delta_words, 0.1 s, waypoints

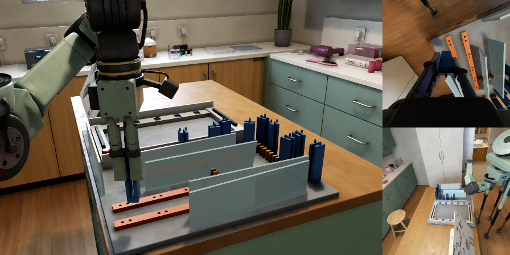R -107 263 504, 1 100 -1, 0 1 100, 25. Base. Camera 405, -1 37 93, 100 3 0

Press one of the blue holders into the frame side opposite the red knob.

R left 16 up 21 away 48 cw 1 close 25 B499500500
